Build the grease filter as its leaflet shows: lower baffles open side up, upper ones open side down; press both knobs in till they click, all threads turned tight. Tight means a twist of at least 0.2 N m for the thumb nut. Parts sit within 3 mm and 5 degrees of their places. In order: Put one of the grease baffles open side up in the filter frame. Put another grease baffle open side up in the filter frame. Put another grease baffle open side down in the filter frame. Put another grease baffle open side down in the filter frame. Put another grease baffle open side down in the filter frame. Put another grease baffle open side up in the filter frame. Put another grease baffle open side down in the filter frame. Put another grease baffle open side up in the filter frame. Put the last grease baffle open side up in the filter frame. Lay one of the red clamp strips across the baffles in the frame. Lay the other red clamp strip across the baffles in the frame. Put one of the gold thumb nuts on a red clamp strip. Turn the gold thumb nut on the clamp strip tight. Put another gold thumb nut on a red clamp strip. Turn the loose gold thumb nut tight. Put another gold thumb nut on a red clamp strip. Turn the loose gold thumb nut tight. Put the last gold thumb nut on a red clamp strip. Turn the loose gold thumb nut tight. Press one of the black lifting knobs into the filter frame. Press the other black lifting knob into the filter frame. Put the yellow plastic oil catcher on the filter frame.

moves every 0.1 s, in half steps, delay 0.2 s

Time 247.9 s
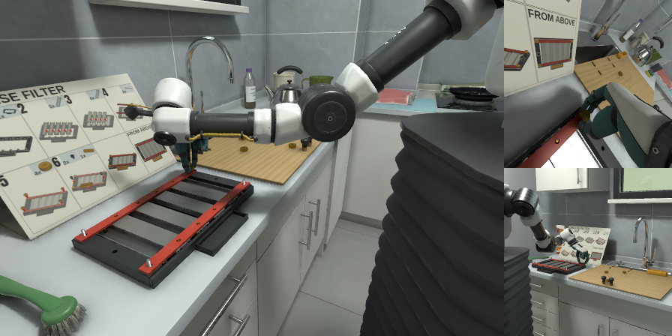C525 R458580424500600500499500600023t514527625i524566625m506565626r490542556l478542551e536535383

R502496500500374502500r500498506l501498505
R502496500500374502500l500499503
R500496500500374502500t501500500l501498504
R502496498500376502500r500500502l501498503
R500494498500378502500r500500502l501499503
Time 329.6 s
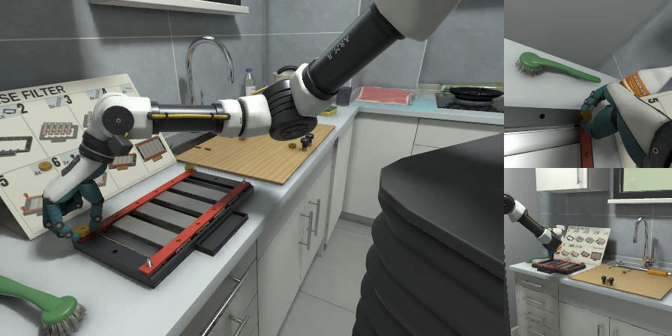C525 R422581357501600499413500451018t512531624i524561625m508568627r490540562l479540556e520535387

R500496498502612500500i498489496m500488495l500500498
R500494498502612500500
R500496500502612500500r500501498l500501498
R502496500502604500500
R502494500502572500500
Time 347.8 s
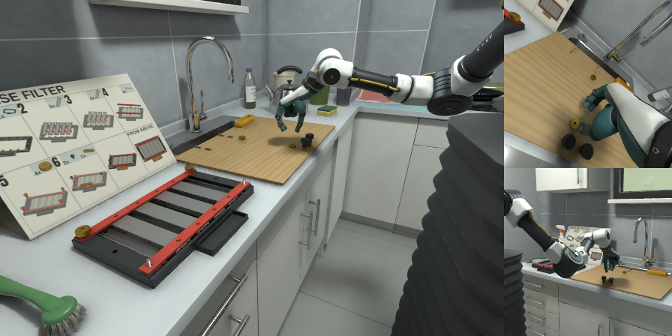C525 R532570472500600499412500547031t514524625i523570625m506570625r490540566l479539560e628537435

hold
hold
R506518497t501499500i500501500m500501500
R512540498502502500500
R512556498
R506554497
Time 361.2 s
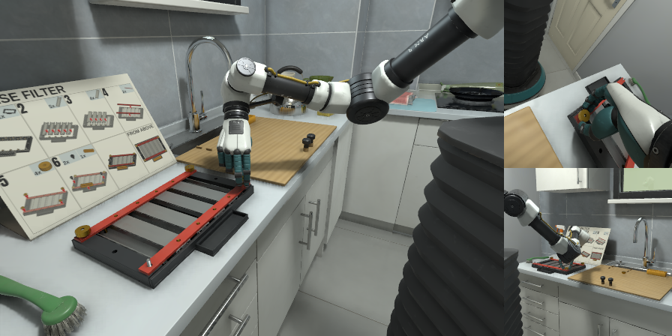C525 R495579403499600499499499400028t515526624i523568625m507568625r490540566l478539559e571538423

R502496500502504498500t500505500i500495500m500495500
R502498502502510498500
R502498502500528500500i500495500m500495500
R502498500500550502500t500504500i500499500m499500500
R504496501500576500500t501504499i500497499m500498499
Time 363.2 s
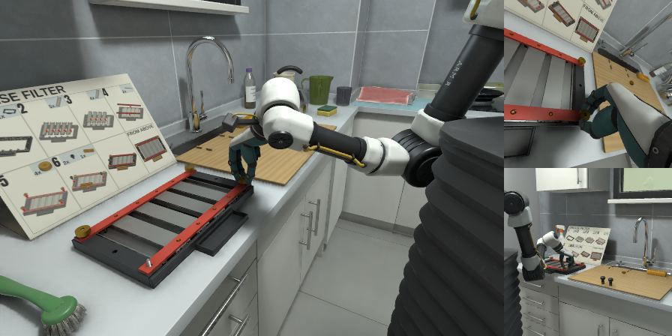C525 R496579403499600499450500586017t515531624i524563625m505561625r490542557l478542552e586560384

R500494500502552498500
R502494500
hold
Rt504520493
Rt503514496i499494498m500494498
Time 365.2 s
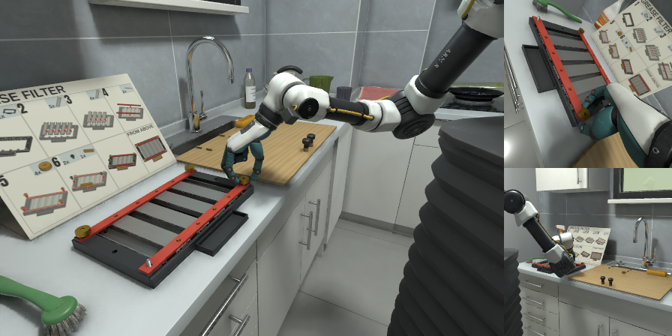C525 R496579404500600501402501478027t515526624i524568625m506568625r490539564l479539558e597547421

R498496500496400499500r500501501
R498496500496400499500r500501501
R498494500498394500500
R498494498498386500500
R499494494498408500500
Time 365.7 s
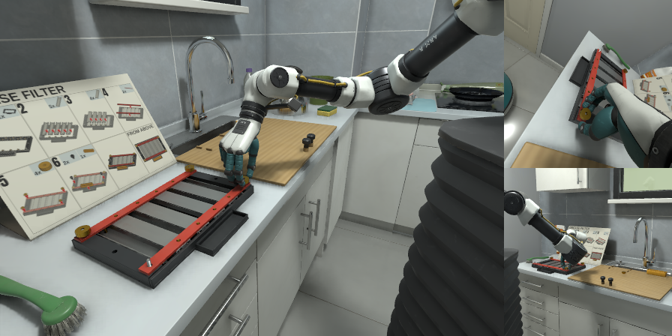C525 R496580404500600501450501413027t515526624i524568625m506568625r490540566l479539560e586535433

R501494494498448500500
hold
R504496501500498498500
hold
hold
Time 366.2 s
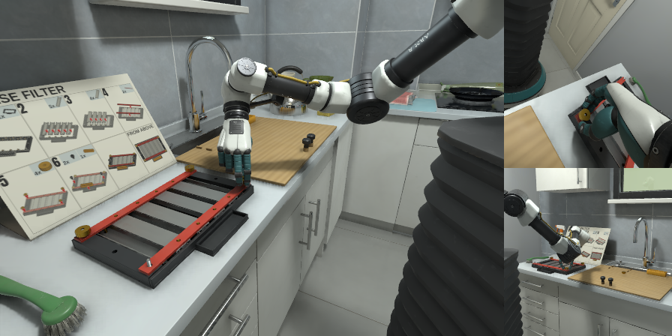C525 R495579404499600500499500400027t515526624i524568625m506568625r490540566l479539560e571538423

R500496498500502500500t500505500i500496500m500495500
R502496498500508500500
R502496498500528500500t500505500i500496500
R504498501500550500500t500504500i500501500m500501500
R504498501500576500500t501504499i499499500m500498499
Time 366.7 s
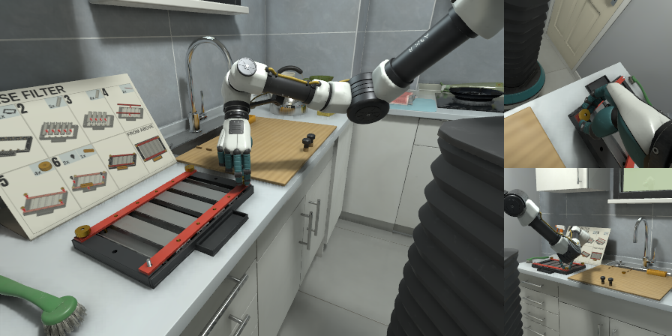C525 R495579404500600499495499400021t515529624i524565625m506565625r490540566l479539560e571538423

R504498501502594500500t502511497i499495499m500493498r500500498l500500498
R502496498500602500500t503517494i498490497m499489496r500500497l501500497
R503496496500602502500t502516494i498489496m499489495
R503496496500602502500t502517494i498488496m499488495r500500497l501501497
R501496496502606502500i498489497m500489496r500500497
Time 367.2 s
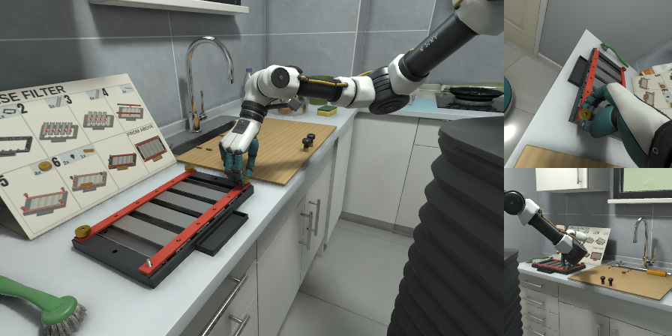C525 R496579404501600500434501425017t515533624i524565625m506564625r491540564l479539558e587535433

R500496498502608502500l500500498
R500496498502612502500r499500497l500500498
R500496498502614500500
R498496498500618500500i499490497r500501497l500501498
R498496498502622498500
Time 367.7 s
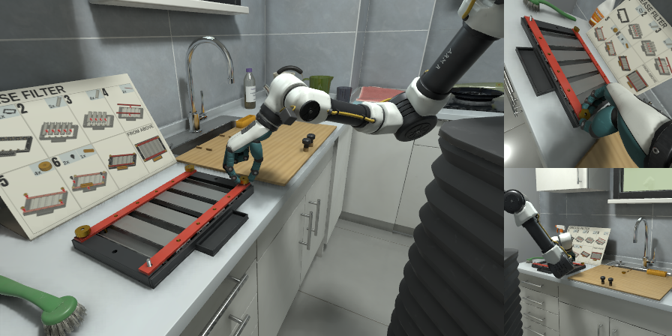C525 R496579404499600500400499503017t516532624i524564625m506563625r490540560l479540554e597548420

R500496498502624498500
R500496498502628498500t501519494m499492497r499501498l500501498
R498496500502628498500
R498496500502626498500
R500494500502598498500i498492498r500502499
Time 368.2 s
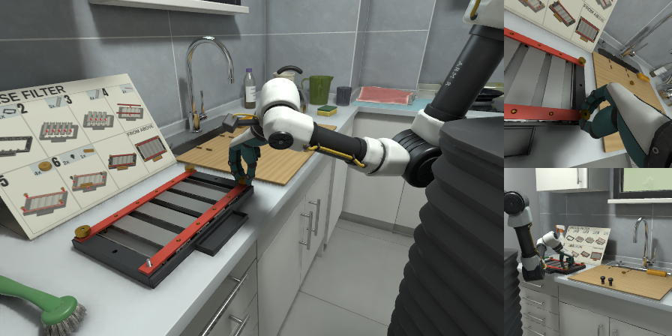C525 R496580403499600499449501586017t515531624i524563625m506562625r490541557l478541552e586560384

R502494500502554498500
hold
hold
Rt502519494
R502496500500496500500t501509498i499496499m500496499
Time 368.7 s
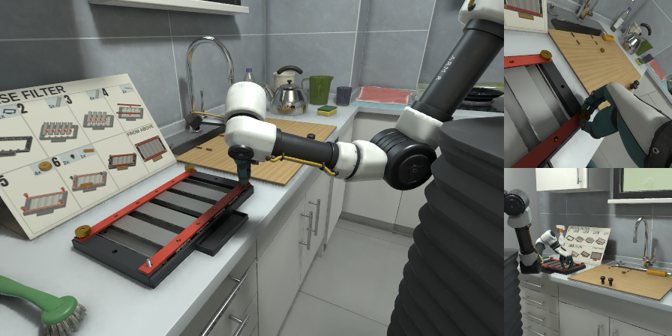C525 R495579403500600500502500600017t514531624i524563625m506562625r490543556l478542551e571556374

R502496500500490500500t500499500i500501500m500501500
R502496500500472500500t500498500i500502500m500502500
R502498500500448500500t500496500i500504500m500504500
R502498500500416500500i500504500m500504500
R504498501500392500500i500502500
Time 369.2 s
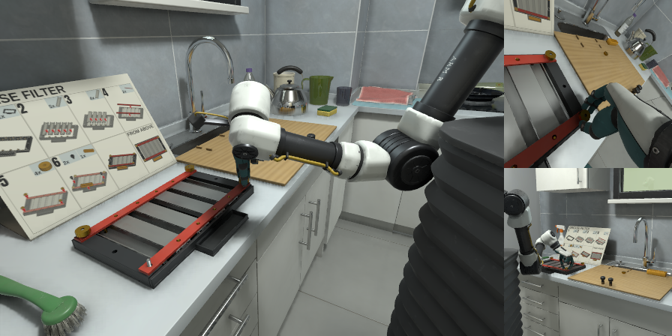C525 R495579403500600500490500600021t514528625i524564625m506564625r490543556l478542551e573557375

R504496501500378500500t500499500r500499502l500499501
R502496500500374500500m500501500r500498504l500499504
R502496498500374502500i500501500r500497505l501498504
R502496498500378502500t501500500m501501500r500499506l501499505
R503496496498382502500r500499503l500500502
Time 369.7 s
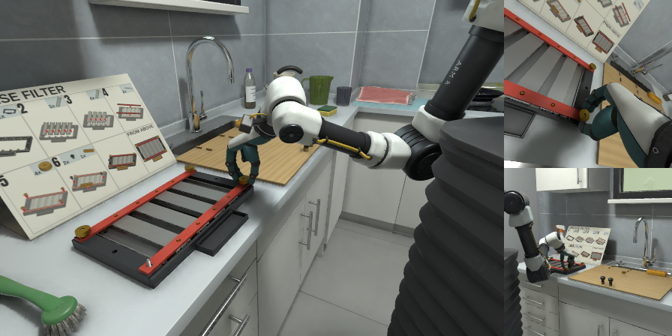C525 R496579404501600501416500554027t514526624i524567625m506568625r490542558l478540553e590560390

R500496498498386500500r500500502l500500502
R500496498498390500500r500500502l500500502
R500496498498394500500r500500502
R500496498498398500500r500500502l500500502
R498496500498400500500r500500502
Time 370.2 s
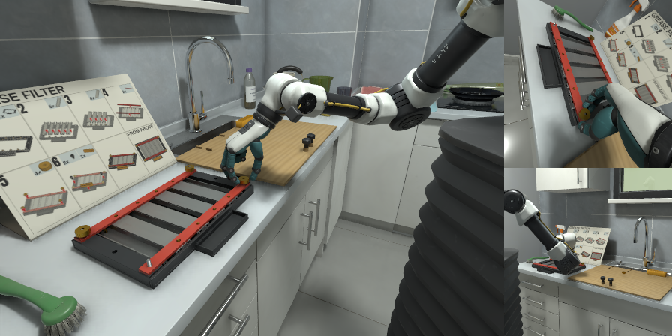C525 R496580404500600501407500464028t515526624i524568625m507568625r490540564l478540558e596544426

R498496500498400500500
R498496500496394499500
R498494498498386498500
R499494496498404498500
R501494494498444498500
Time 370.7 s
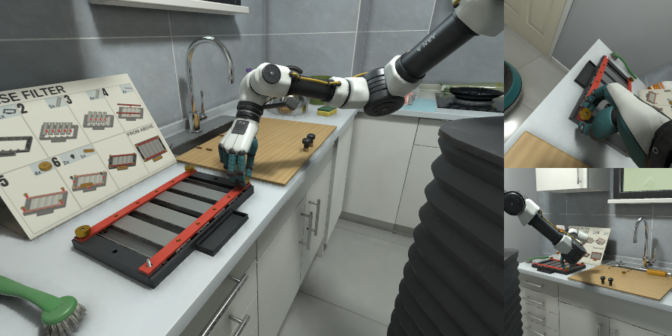C525 R496580404499600501465500406028t515526624i524568625m507568626r490540566l478540559e583536431

hold
hold
hold
R500496500500504500500t500505500i500495500m500494500
R500496498500510500500
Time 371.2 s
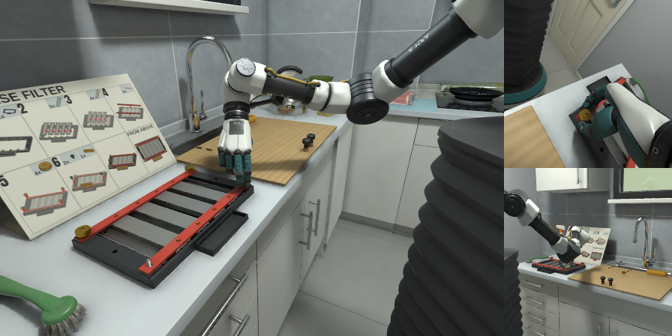C525 R496579404500600500499500400028t515526624i524569625m507569626r490540566l478540559e571538423

R500496498500528500500t500505500i500495500m500494500
R502498498500550500500t500504500i500500499m500500499
R504498501500576500500t500504499i500498500m500497499
R504498501502594500500t501511496i499494498m499493497r500500498l501500499
R502496498502602502500t502517494i498489497m499489496r500500497l501500497
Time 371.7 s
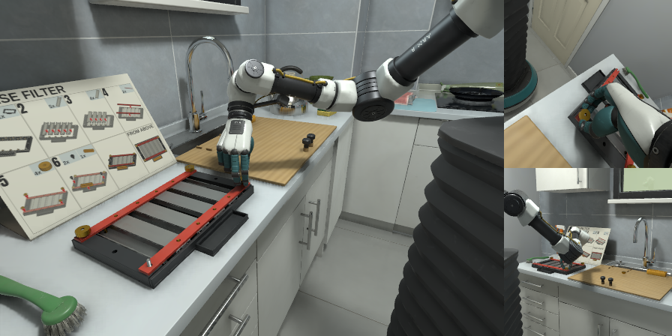C525 R495579404500600500476500403020t515530625i524565625m507565626r490540566l478540559e575537426

R502496498500602502500t503517494m499488495
R502496498500600502500i498489497r500500497
R500496498500604502500t502517494r500500497l501501498
R501496496502608500500l501501498
R501496496502612500500r500500497l500500498
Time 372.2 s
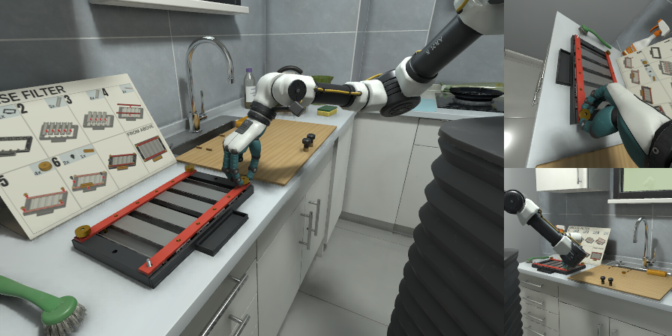C525 R496580404500600500413500451017t516532624i524564625m506563625r490540562l479540556e593537433

R500496498502614500500m500491496l500500498
R500496498502618500500r500501497l500500498
R500496498502622500500
R500496498502624498500l500501498
R500496498502626498500t500518494m499492497r499501498
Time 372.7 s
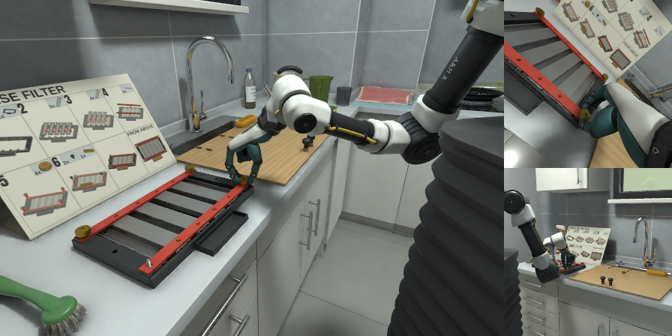C525 R496580404499600499409500541017t516532624i524564625m506563625r490541558l479540553e595556404

R498496498502626498500
R498496500502626498500
R500494500502598498500
R502494500502554498500
Rt503519494r500501500
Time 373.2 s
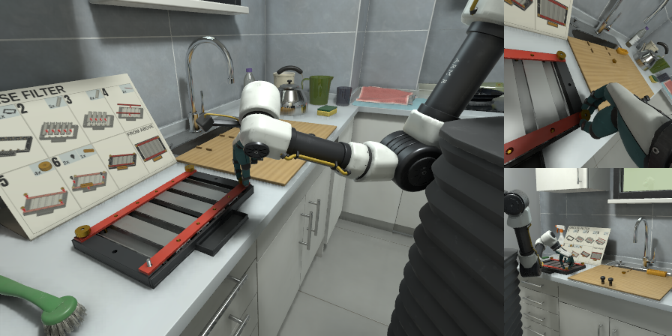C525 R495580403499600500488500599017t514531624i524562625m506562625r490542556l478541551e577558376

hold
hold
R502496500500496500500t502514496i499494498m500494498
R502496500500490500500t500504499i500498499m500498499
R502496500500470500500t500499500i500501500m500501500
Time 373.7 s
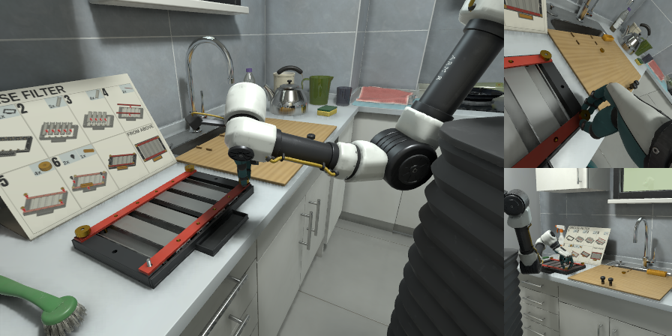C525 R495580403500600501502499600017t514531624i524562625m506562625r490542556l478541551e571556374

R502496500498448500500t499497500i500503500m500504500
R502498500498416500500t499497500i500504500m500505500
R504498501500392500500
R504498501502378500500
R504496499500374500500r500499501l500500501
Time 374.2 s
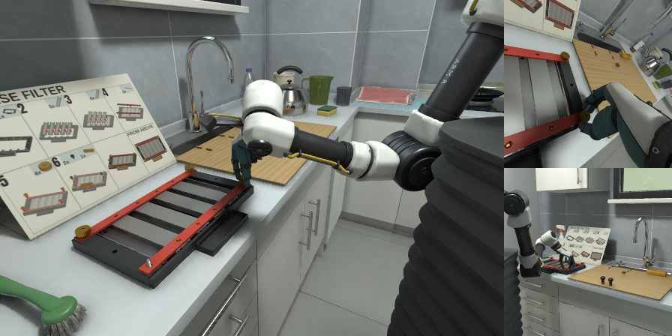C525 R495580404500600500463500593025t514527624i524566625m506566625r490543556l478541551e578558377

R502496498500374500500t501499500i500501500r500498503l500500503
R500496498500376502500r500498506l500499503
R500496498498380502500l501498505
R503496496498386500500m501501500l500499503
R503496496498390500500r500500502l500500503
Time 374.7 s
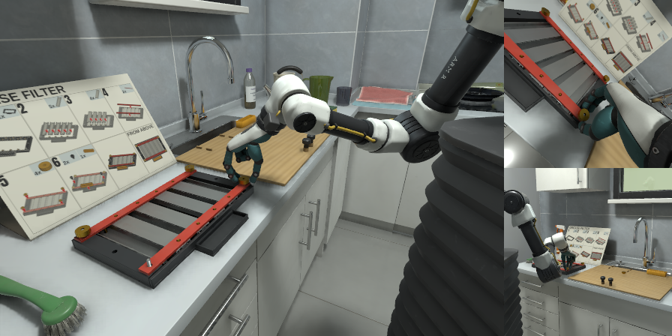C525 R496580404500600502402500518027t514526624i524568625m506568625r490540561l478541554e595556405

R501496496498394500500r500500502l500500502
R498496498496398499500r500500502
R498496500496400499500r500500502
R498496500498400500500r500500502l501500501
R498496498498394500500
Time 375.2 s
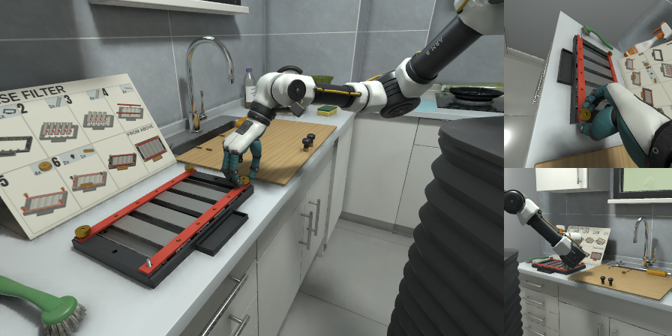C525 R496580404500600501424501435028t515526624i524568625m507568625r490540564l478540558e593537432

R499494496498386500500
R501494496496402499500l500499501
R501494496498444500500
hold
R504496499500496498500
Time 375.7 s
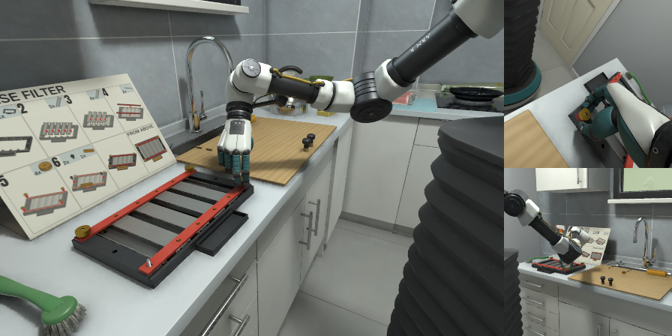C525 R495580404499600500495500400028t515526624i524568625m507568625r490540566l479539559e573537425

hold
hold
R500496498500504500500t500505500i500496500m500495500
R501496496500510500500
R502496498500528500500t500505500i500496500m500495500
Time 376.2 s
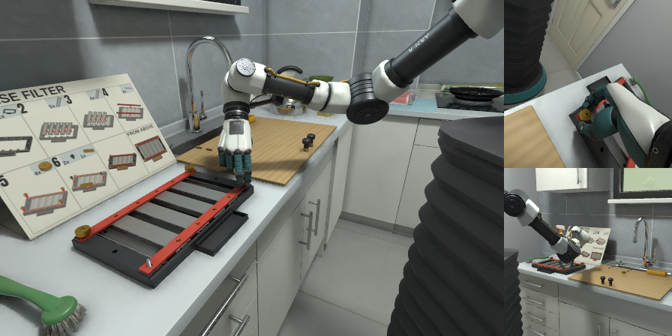C525 R495580404500600499499499400028t515526624i524568625m507568625r490540566l479539560e571538423

R502498498502550500500t500504500i500496500m500495500
R502498500502576500500t501501500i499500500m500499500
R504498501502594500500t502507498i499497499m499495498r500500499l500501499
R504498501500602502500t502515495i498493498m499492496r500500497l501500497
R502498498500602502500t502519493i498489497m499489495
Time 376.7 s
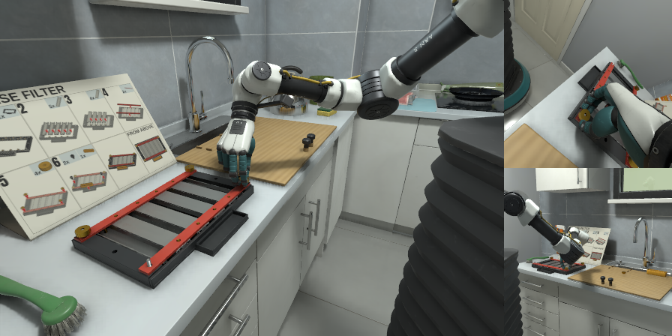C525 R495580404501600500462500407020t515530625i524565626m507564626r490540566l479539560e578537428

R503498496500602502500t502517494r500500497l501501497
R501496496500604502500i498488497m500489496r500500497l501501497
R501496496500608502500t501517494
R501496496502612500500m500490496r500500497l500500498
R500496498502614500500t501518494i499490496r500501497l500500498
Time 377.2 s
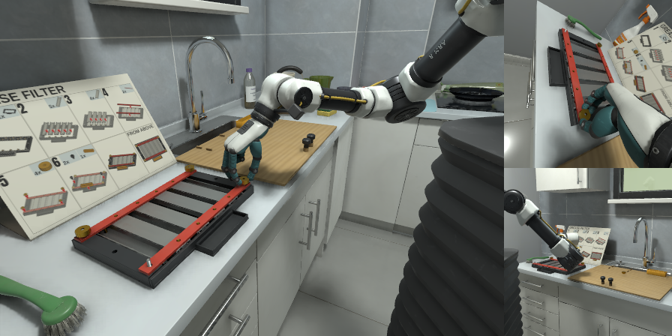C525 R496580404500600499406500467017t515532624i524564626m506563625r490540561l479540555e595540430

R500496498502618498500
R500498498502622498500m500491496r500501497l500501498
R501496496502628498500
R499496496502626498500
R498496498502628498500t501519494i498491498r500501499l500501499
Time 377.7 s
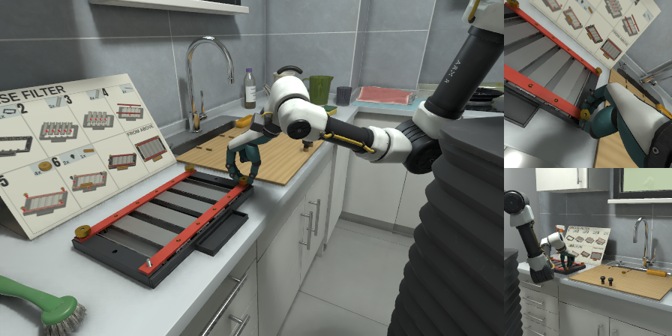C525 R496580404500600499419500558017t515531624i525563625m506562625r490541558l479540552e593559396

R498496498502626498500
R500494498502598498500
R500494498502554498500r499501499
hold
hold
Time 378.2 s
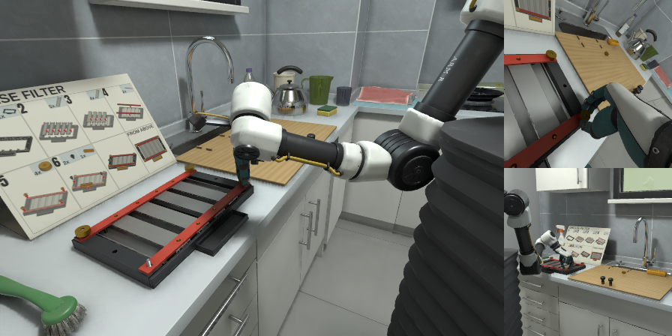C525 R495580403500600500498500600017t513531624i524562625m506562625r490542556l478542551e574557375

Rt504519494i498493498r500501500
R500496498498498500500t502509498i499496499m500496499
R500496498498490500500t499500500i500500499m500501500r500499500
R502496498500472500500t499498500i500502500m500502500r500499500
R502498498500448500500t499496500i500504500m500504500
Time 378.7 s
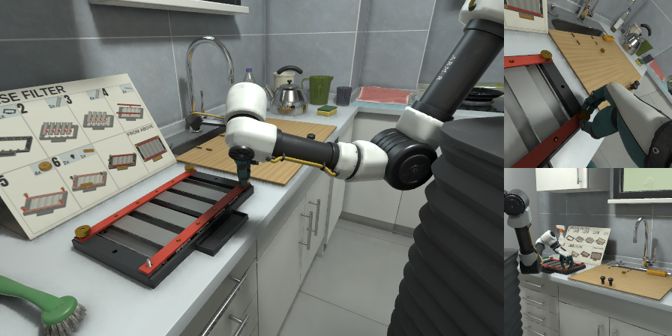C525 R495580403500600500501500600018t513530624i524563625m506563625r490543556l478542551e572556374

R504498499500418500500i500504500
R504498501500392500500t500497500m500503500
R504496501500378500500t501499500r500498502l500499501
R502496500500374500500t502499500r500499506l501498505
R502496498500376502500t502500500r500499505l500499504
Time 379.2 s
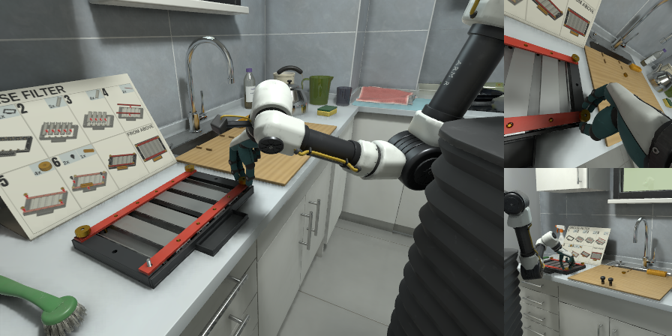C525 R495580404500600500444500583027t513526624i524567625m506567625r490542556l478542551e582560380

R502496498500378502500i500501500r500500504l501498504
R502496498498382500500r500500502l501498503
R500496498498386500500r500500502l501499503
R500498498498392500500r500500502
R500498498498396500500r500500502
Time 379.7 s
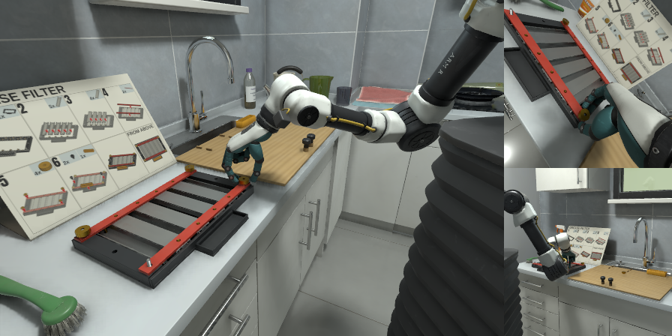C525 R496580404500600501400500498028t515525624i524568625m506568625r490540562l479538557e596552413

R500496500498398500500r500500502l500500501
R498496500498400500500r500500502l500500501
R498496500498400500500
R498496498498394500500
R498494498498388500500
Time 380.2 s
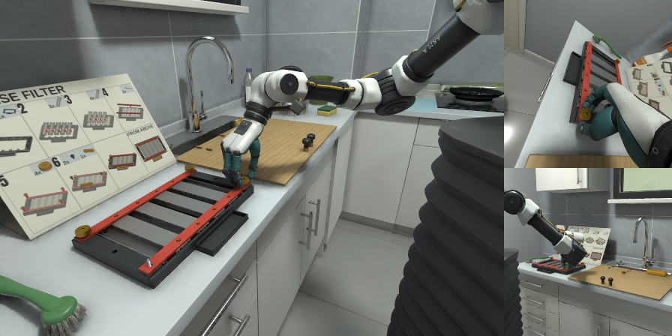C525 R496580404500600501435501424028t515525624i524568625m506568625r490540566l479539559e590536433

R501494496496406497500
R501494496498444498500
hold
hold
R504496499500500500500
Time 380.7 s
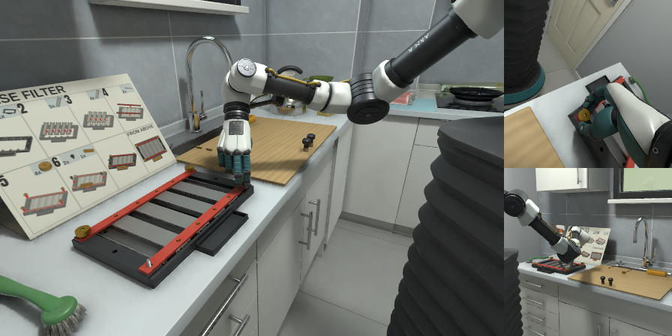C525 R495580404500600500498500400028t515525624i524568625m506568625r490540566l479539559e571538423

Rt500505500i500496500m500495500
R502498498500502500500
R502498500500510500500t500505500i500496500m500495500
R502496500500528500500t500502500i500496500m500499500
R504496501500550500500t500500499i499501500m500499499
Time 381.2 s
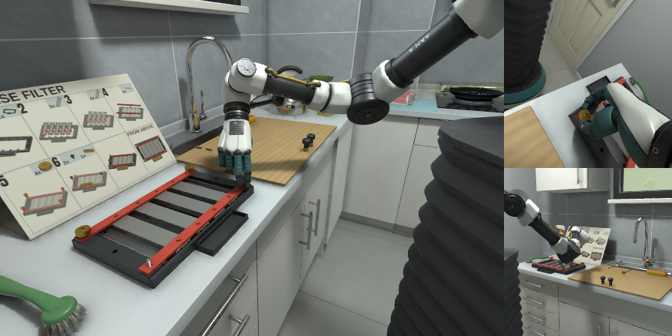C525 R495580404500600499498499400021t515529625i524565625m506564626r490540566l479539559e571538423

R504498501500576500500t501507498i499497499m500495498r500500499
R504498501500594500500t502515495i498494498m499491496r500500497l501501498
R502498500500602500500t502520494i499490498m499488496
R502496498500602500500t502517494i499490497r500500497l501500497
R502496498500602502500t502516495m500489496r500500497l500500498
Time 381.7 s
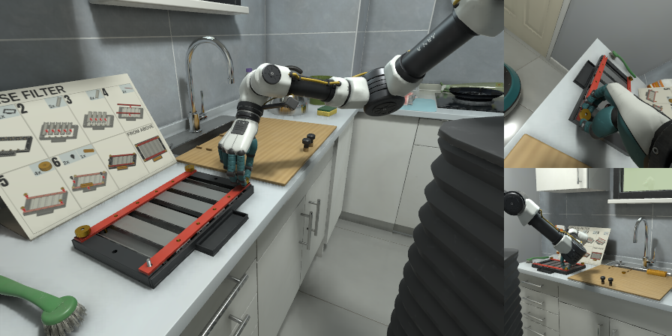C525 R496580404500600500447500415017t515532623i524565625m506565625r490540564l479539558e583536431

R501496496502604502500l500500498
R500496498502608500500i498491497r500500497l500500498
R500496498502612500500l500501498
R500496498502614500500t501517494r500501497l500501498
R500496498502618500500
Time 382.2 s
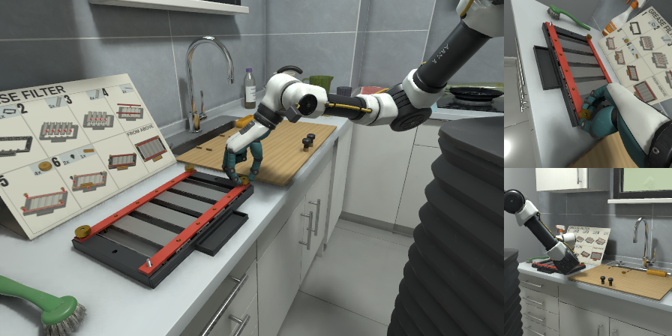C525 R496580404500600499401500485017t515532624i524564625m507564626r490540560l479539555e597544426

R500496500502622500500t501515495i498492498m499491496r500501498l500501498
R500496500502626498500t501517494r500501498l500501498
R500496500502626498500m499491496
R500496500502626498500t500515495i499493498m500493497r499501499l500501499
R500496500502624498500t500512496i499495498m500494498r499501499
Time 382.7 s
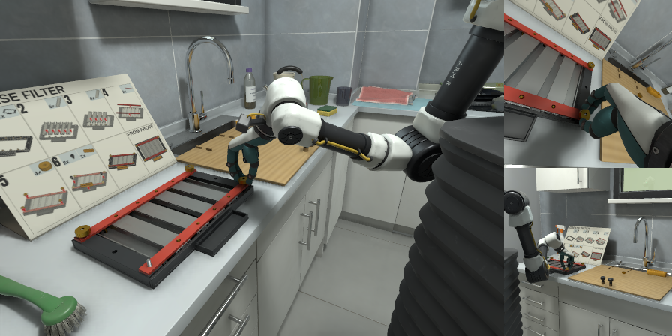C525 R496580403500600499433501574017t516532624i524564625m506563625r490542557l478541552e590560389

R500494500504596499500t500514496i499494498
R502494500504552499500t501517495i498494498m500493497
Rt502519494i499493498m500491496
Rr500501500
Ri499493498
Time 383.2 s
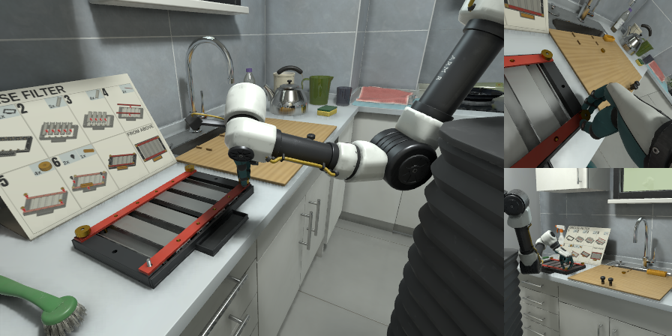C525 R495580403500600501502499600017t514531624i524563625m506563625r490542556l478542551e572556374

Rt501513496i499495499m500494498
R502496500500496502500t500504499i499499499m500498499r500499500
R502496500500488502500t500499500i500501500m500501500
R502496500500468500500t500497500i500503500m500503500
R502496500500444500500t500497500i500503500m500503500
R504498501498412500500
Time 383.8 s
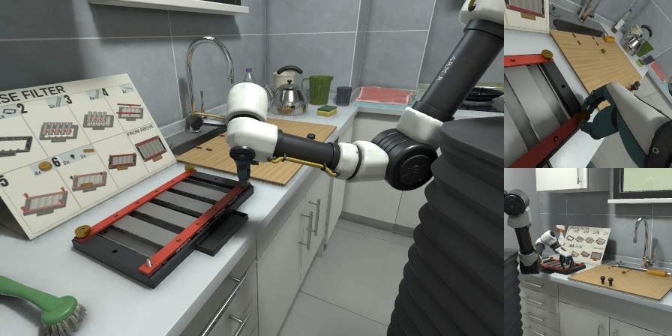C525 R495580403500600501498499600020t515529624i524564625m507564625r490542556l478542551e572556374

R504498501500390500500i500501500
R504496501500378502500m500502500r500499502l500499501
R502496500500374502500t500499500i500501500r500497503l501498505
R500496498500376502500r500499506l500499503
R500496498500376502500l501499506
